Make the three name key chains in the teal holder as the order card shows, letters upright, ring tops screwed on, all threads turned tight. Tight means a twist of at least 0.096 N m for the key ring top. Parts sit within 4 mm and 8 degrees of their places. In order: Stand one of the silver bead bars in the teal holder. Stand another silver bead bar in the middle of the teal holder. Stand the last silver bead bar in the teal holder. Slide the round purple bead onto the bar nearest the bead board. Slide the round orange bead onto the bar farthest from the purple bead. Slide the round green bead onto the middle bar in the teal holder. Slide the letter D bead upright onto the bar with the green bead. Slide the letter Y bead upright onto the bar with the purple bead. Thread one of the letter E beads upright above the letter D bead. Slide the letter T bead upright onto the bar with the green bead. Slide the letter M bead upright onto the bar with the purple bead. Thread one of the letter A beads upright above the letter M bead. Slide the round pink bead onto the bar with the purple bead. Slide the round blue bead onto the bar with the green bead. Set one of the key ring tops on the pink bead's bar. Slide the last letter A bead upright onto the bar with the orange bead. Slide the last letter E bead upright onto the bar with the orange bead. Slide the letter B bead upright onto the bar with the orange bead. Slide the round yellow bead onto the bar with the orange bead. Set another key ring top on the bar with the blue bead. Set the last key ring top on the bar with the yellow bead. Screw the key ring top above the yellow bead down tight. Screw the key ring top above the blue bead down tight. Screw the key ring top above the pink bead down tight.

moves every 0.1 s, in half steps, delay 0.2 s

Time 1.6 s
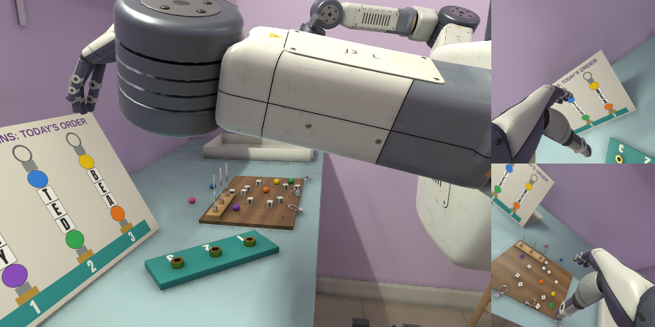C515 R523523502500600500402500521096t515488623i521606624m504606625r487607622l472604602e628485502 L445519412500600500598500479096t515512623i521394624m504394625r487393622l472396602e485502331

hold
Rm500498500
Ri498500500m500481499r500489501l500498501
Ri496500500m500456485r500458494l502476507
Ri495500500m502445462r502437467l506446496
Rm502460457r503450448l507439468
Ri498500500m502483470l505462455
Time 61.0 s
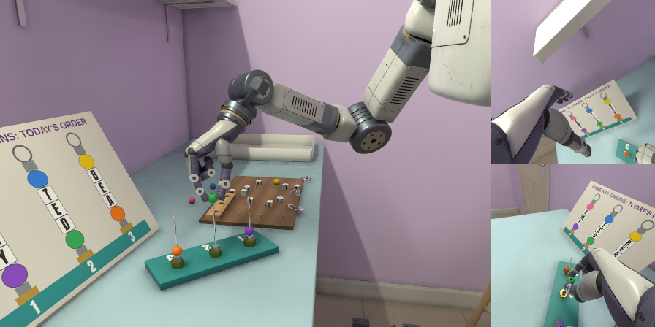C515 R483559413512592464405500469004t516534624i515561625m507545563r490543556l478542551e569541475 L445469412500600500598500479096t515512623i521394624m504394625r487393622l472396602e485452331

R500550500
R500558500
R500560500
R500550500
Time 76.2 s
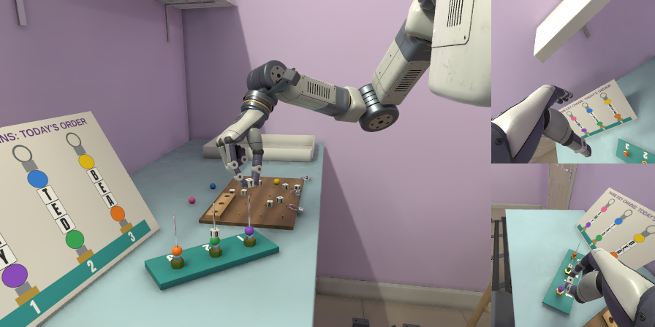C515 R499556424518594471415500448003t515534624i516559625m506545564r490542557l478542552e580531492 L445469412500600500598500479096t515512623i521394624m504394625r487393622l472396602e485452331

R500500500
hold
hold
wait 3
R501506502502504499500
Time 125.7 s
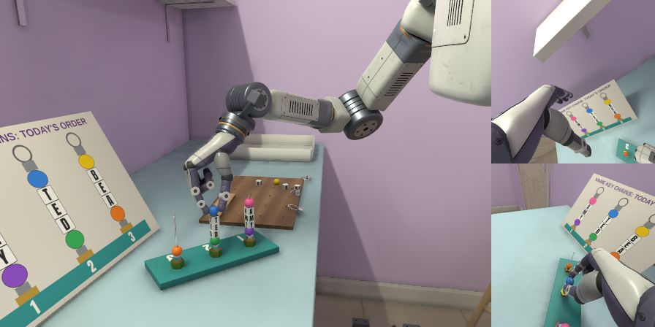C515 R483565412513593465405502469006t516531624i516559626m507545563r490543556l478542551e567535483 L445469412500600500598500479096t515512623i521394624m504394625r487393622l472396602e485452331

Rt500491500i500511499m500499505r500498504l501498503
Rt499495500i499508499m500499504r500499503l500499503
Rt499499500i500504500m499499508r500498506l500499504
R501498502t499503500i500499500m499500508r500498507l501498506
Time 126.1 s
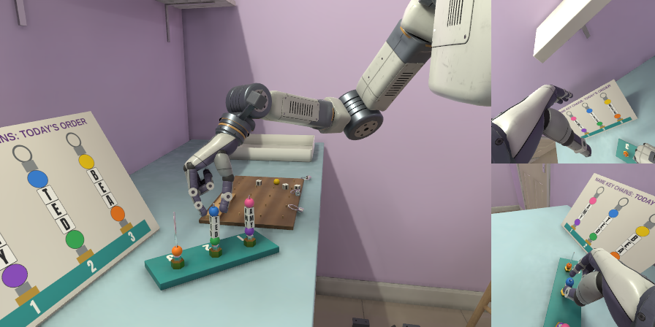C515 R483565412513593465405501469015t516525624i515566626m507544564r490543557l478542552e567535483 L445469412500600500598500479096t515512623i521394624m504394625r487393622l472396602e485452331

R502486516503500501500t500507499i501494499m500500505
R509476537505502502500t500503500i500496500m500500503
R524480561510504503500t500503499i500497499m500500501
R541494579511504502500t500498500i500502500r500500501
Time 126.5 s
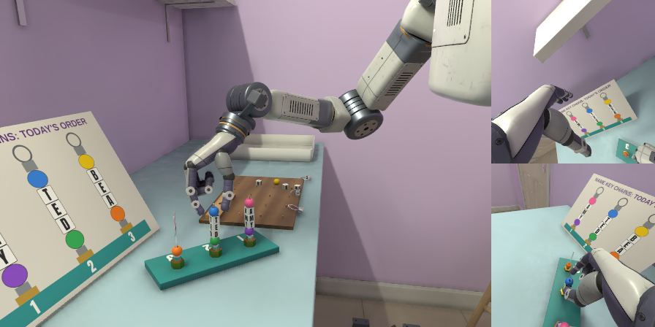C515 R483564413513593465405501469015t515526624i515568625m506543573r490540565l479539559e567534484 L445469412500600500598500479096t515512623i521394624m504394625r487393622l472396602e485452331

R553504587511504502500t500503499i500497499r500501500
R555508588510504503500t501507499i501493499m500500497r500500498l500501498
R555510588510504505500t501511498i501490498r500500497l501500497
R555514588510504503500m500500497r500500497l501500497
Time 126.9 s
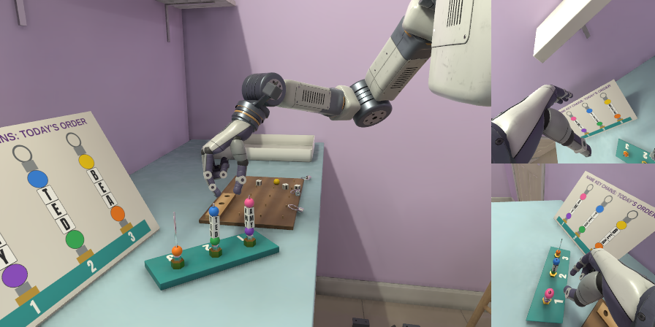C515 R491562429510596472404501472012t515528624i516566625m506543574r490540566l479539559e578528495 L445469412500600500598500479096t515512623i521394624m504394625r487393622l472396602e485452331

R555516587510504503500t499493502i499506502m500500502r500500502l500500502
R555518587511504502500r500500502l500500502
R557518586511504502500r500500502
R557520586510504503500m500500502r500500501l500500501
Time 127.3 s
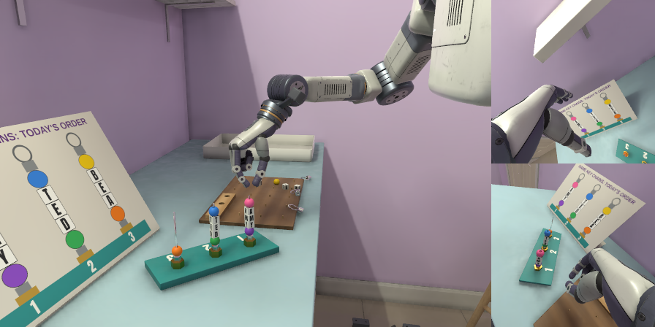C515 R502565449506598479403500475000t516536623i516559624m506543571r490540563l479539557e595514506 L445469412500600500598500479096t515512623i521394624m504394625r487393622l472396602e485452331

R557522586510504503500
R556524584511504500500
R557526586511504502500
R554528585511504502500
